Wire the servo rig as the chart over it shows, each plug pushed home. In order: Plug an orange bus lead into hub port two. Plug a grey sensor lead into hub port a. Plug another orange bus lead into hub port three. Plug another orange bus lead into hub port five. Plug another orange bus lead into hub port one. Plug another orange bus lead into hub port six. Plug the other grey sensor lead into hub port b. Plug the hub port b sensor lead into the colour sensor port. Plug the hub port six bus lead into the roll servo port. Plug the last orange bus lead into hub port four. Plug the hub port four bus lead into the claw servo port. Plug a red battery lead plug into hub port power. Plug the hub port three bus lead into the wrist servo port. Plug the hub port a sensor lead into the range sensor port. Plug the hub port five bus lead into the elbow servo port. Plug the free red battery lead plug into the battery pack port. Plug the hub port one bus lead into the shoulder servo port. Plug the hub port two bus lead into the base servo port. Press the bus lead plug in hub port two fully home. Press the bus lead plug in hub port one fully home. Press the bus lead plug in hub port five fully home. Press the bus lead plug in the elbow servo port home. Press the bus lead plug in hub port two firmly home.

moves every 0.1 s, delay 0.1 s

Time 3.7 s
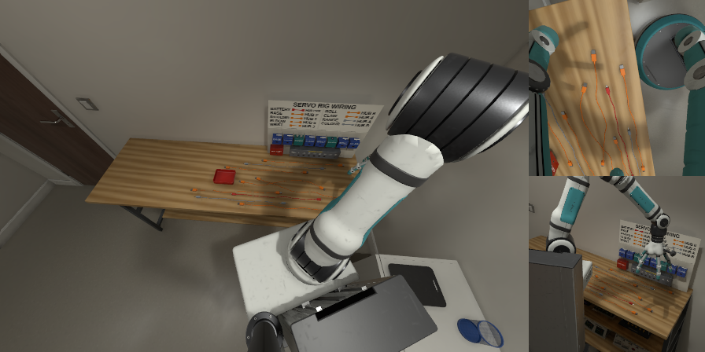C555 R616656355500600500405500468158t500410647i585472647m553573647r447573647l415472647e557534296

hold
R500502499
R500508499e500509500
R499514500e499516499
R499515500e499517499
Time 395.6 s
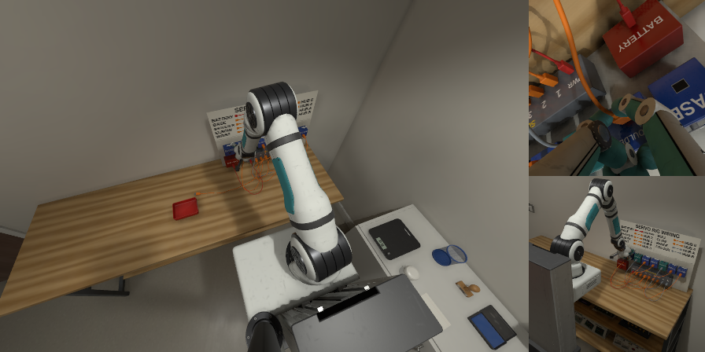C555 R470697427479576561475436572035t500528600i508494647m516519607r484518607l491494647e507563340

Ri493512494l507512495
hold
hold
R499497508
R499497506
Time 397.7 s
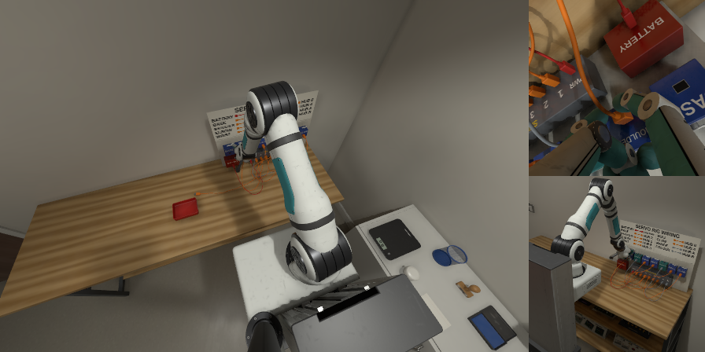C556 R471697425479576562476435572035t500528600i512490648m516519607r484518607l487489647e507563338

Ri504504500l497504500
Ri502504499l498504499
hold
Ri501501499
Ri501500500
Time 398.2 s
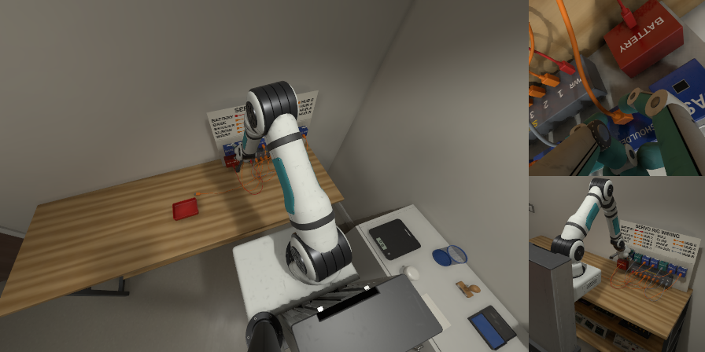C556 R471697425479576562476435572035t500528600i516494647m516519607r484518607l483494647e507563338

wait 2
R502496496
R503492492
R502489485500498500500
R498489479500495500500
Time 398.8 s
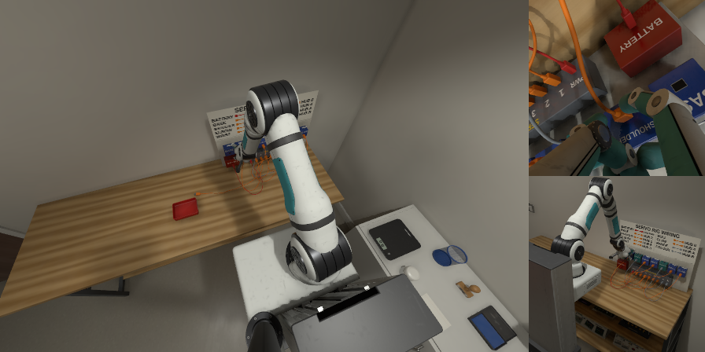C556 R472696423479576562476434572035t500528600i517494647m516519607r484518607l483494647e508561337

R487493474500490500500
R476499470500485500500
R465508470500480500500
R456515470500476501500
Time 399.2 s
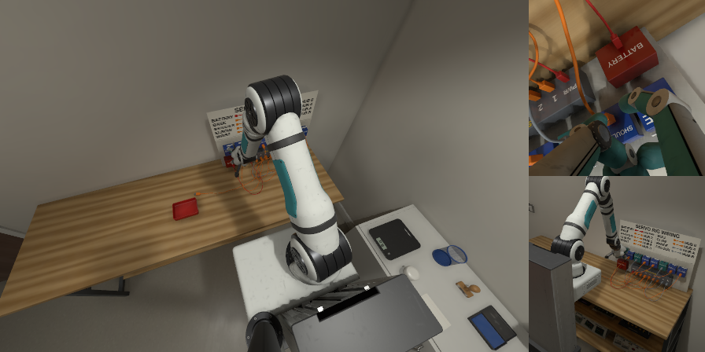C555 R466694413471576559466434567035t500528600i517494647m516519607r484518607l483494647e507557333

R451519471500474501500
R450519471500474501500
R450520471500474500500
R450519472500473500500
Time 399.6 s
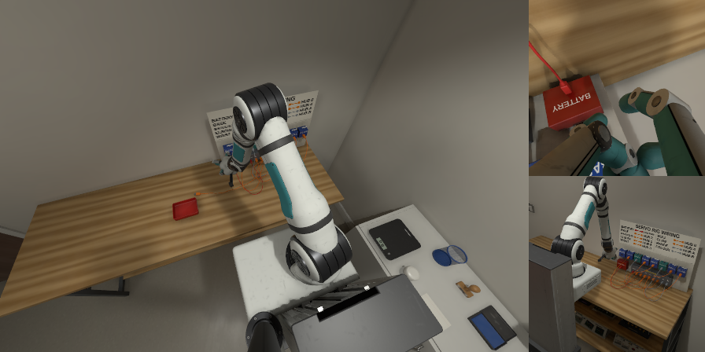C556 R445701400452575545444434551035t500528600i517494647m516519607r484518607l483494647e500563334

R450519472500473501500
R450519472499473501500
R453521473499475500500
R457521476500477501500
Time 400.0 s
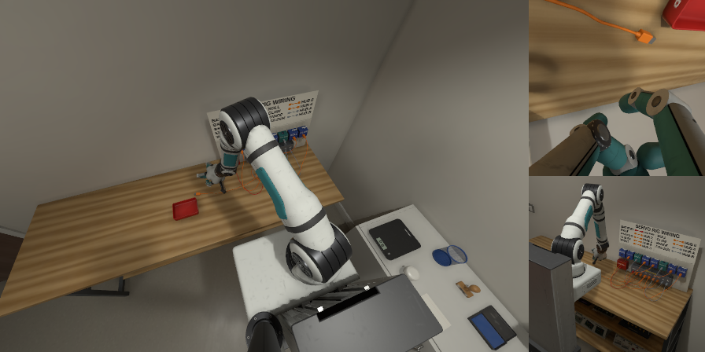C556 R423710388439576523429435526035t500528600i517494647m516519607r484518607l483494647e491572336

R466520481500482501500
R476517487500487501500
R487513493500493501500
R496509497500497500500
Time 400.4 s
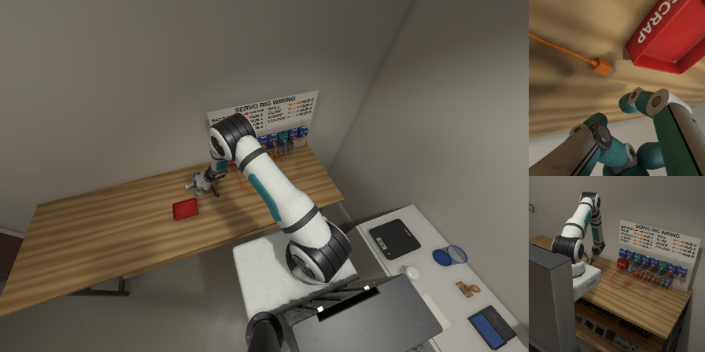C556 R407719379435576505425435506035t500528600i517494647m516519607r484518607l483494647e483584337

hold
R501500499
hold
hold
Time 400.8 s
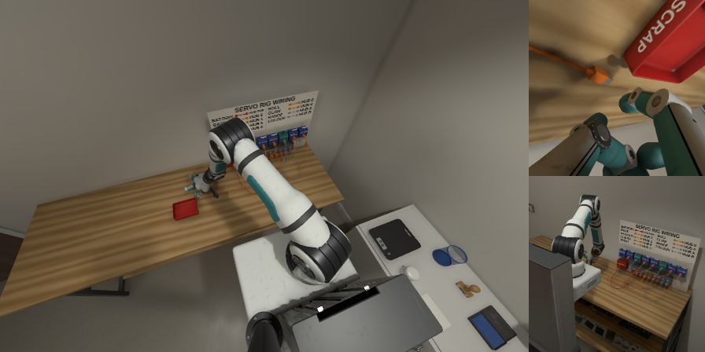C556 R406721379435576504424435504035t500528600i517494647m516519607r484518607l483494647e482586337

R501502500500498501500
R501506500500496501500
R501510501500494500500
R501513501500493500500
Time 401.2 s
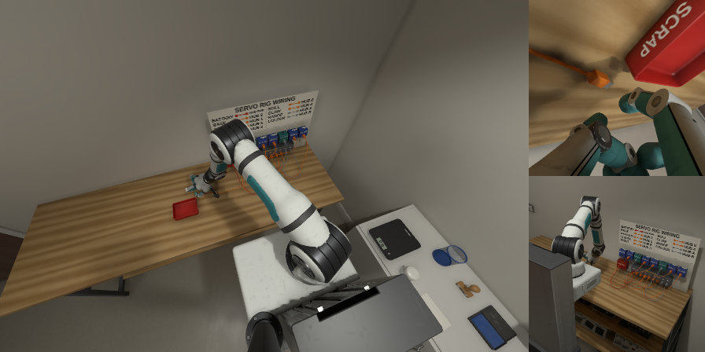C556 R406724379434575501425434501035t500528600i517494647m516519607r484518607l483494647e482588338

R501515501500494500500
R502516501500496500500
R501514500
R501510499500499501500
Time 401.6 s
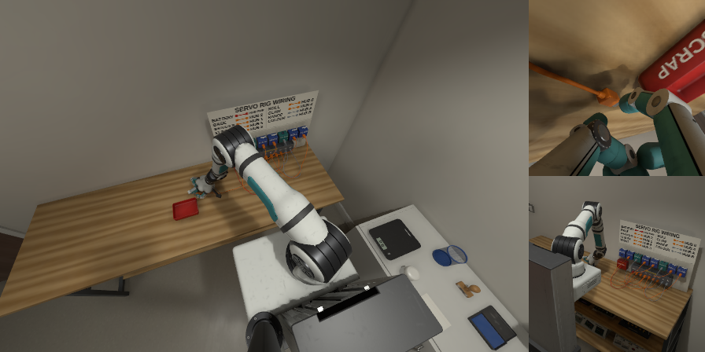C556 R406730379435576496425434495035t500528600i517494647m516519607r484518607l483494647e482595341

R501506499
R502503499
R501501500
hold
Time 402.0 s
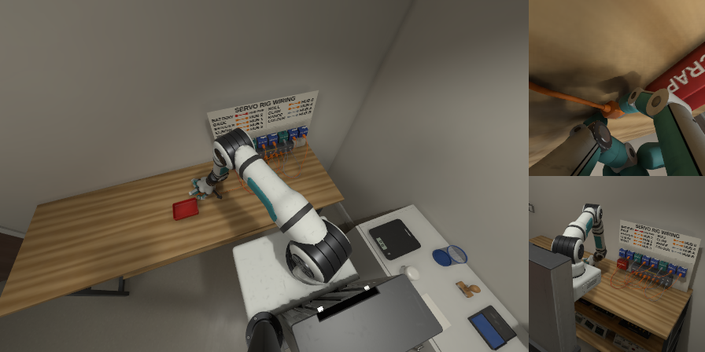C556 R406733379434575495425434495035t500528600i517494647m516519607r484518607l483494647e482599342

hold
Ri501500500l499500500
Ri494502500l506502500
Ri491503497l509503497
Ri490503496l509503496
Ri488504493l512504493
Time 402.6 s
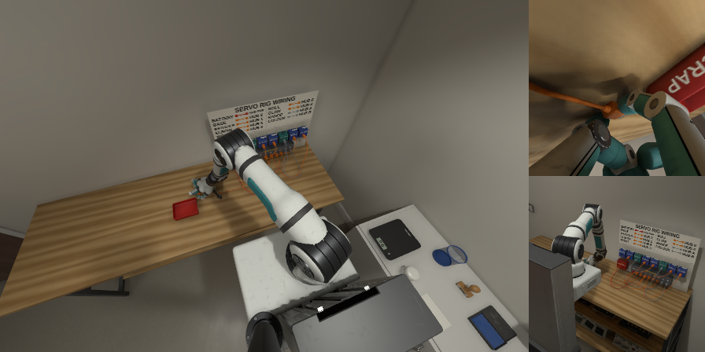C556 R406733379434575495425434495035t500528600i514495647m516519607r484518607l486495647e482599342

Ri488503493l512503493
hold
Rl512501494
Ri489501494
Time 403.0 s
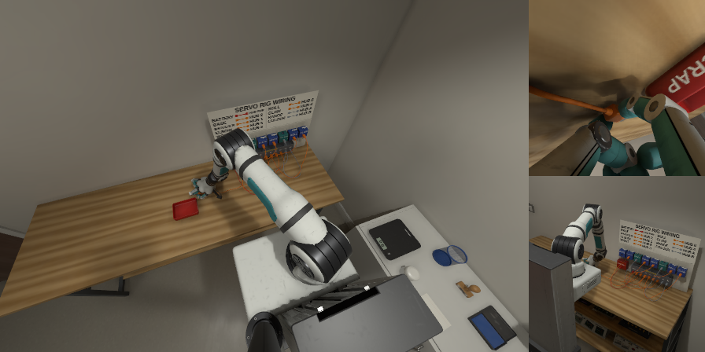C556 R406733379434575495425434495035t500528600i513498646m516519607r484518607l487498646e482599342

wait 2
R502495499
R502491499
R501482499
R502473499500501500500
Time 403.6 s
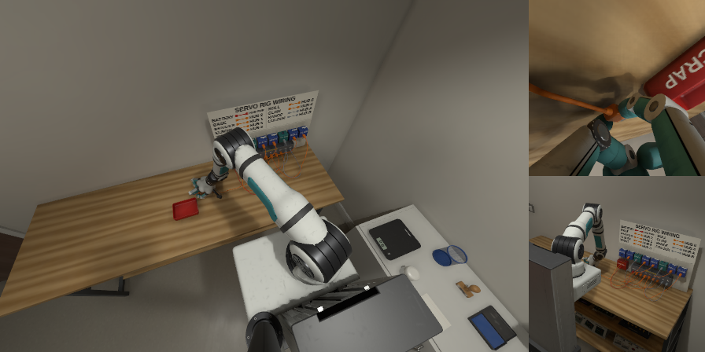C556 R406732379434575496425434495035t500528600i513498646m516519607r484518607l487498646e482598341

R506462502501504500500
R513457505500509500500
R521455509500515500500
R529455513500521500500
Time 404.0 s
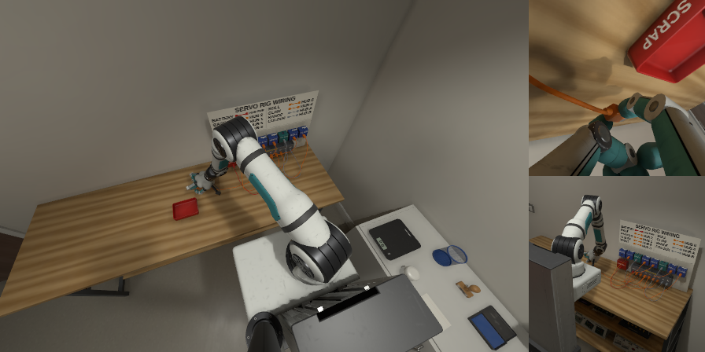C556 R407720380434575499425434498035t500528600i513498646m516519607r484518607l487498646e485584338

R535456516500527500500
R538459519499530500500
R537468518499529500500
R535475518500527500500
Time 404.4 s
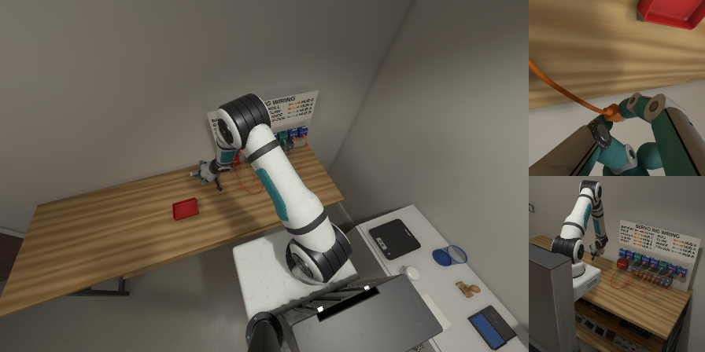C555 R422699388438575524430434528035t500528600i513498646m516519607r484518607l487498646e493565332

R534482517500525499500
R533490518500523499500
R532496518500522500500
R533500519500522500500
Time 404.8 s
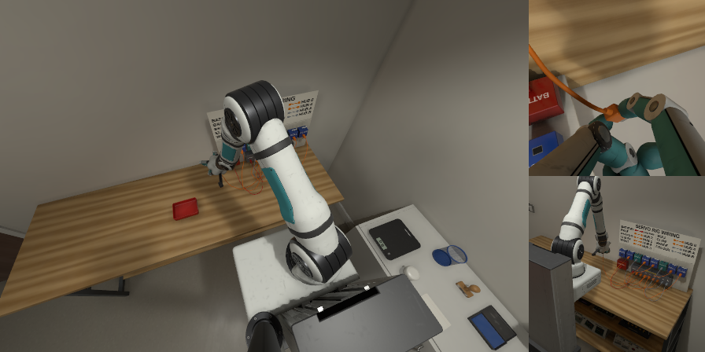C555 R436691396451575544445434551035t500528600i513498646m516519607r484518607l487498646e498557327

R534504521501522499500
R535509523501523499500
R530512525500520500500
R522514526500516500500
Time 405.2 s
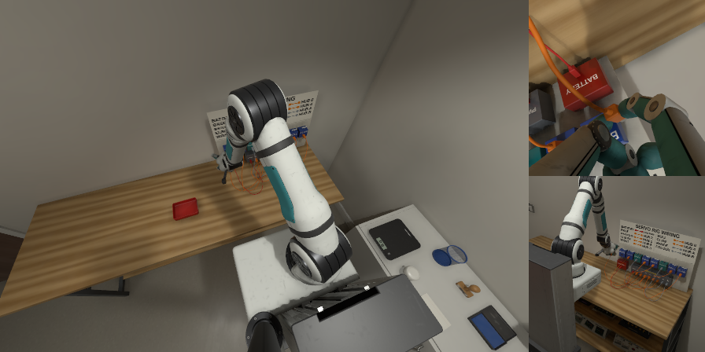C555 R450693406468575557464434566035t500528600i513498646m516519607r484518607l487498646e500557329

R511512524501511499500
R504510519
R500506512500502500500
R500503507
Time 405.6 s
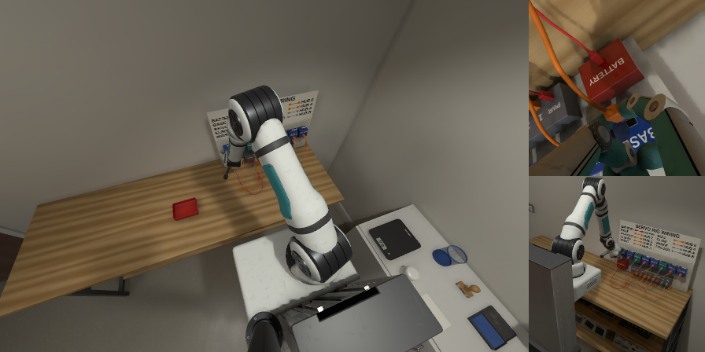C556 R456699415478575562475434571035t500528600i513498646m516519607r484518607l487498646e499563334

R500500503
hold
hold
R501498500
R501497500
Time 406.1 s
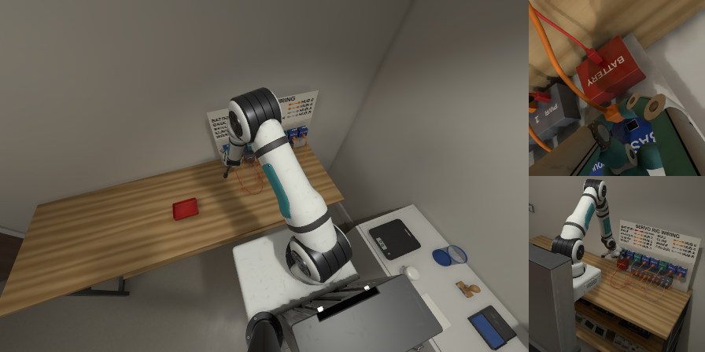C556 R456700418479576562476435572035t500528600i513498646m516519607r484518607l487498646e498565335

R501495501501499500500
R501494501501498500500
R501494503
R501494504500499500500
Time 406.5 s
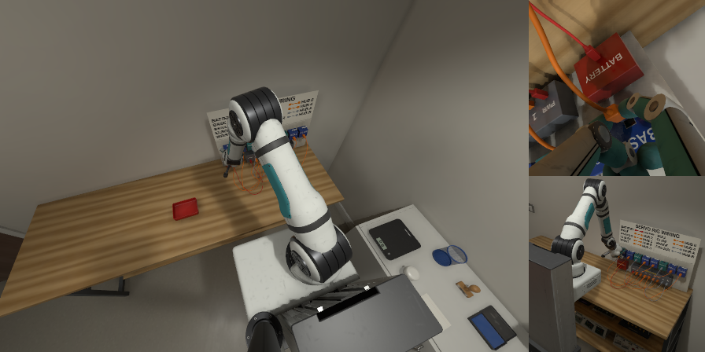C556 R456698418478575562475434571035t500528600i513498646m516519607r484518607l487498646e499564335

R500496504
R500497504
R500499504
R500499504
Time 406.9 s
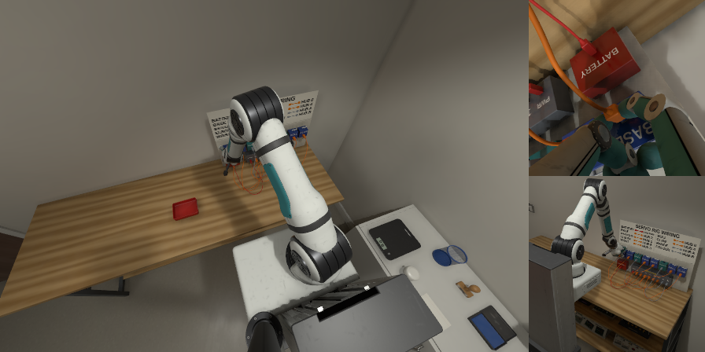C556 R455697420477575562474434571035t500528600i513498646m516519607r484518607l487498646e499564335

hold
R501498502
hold
hold
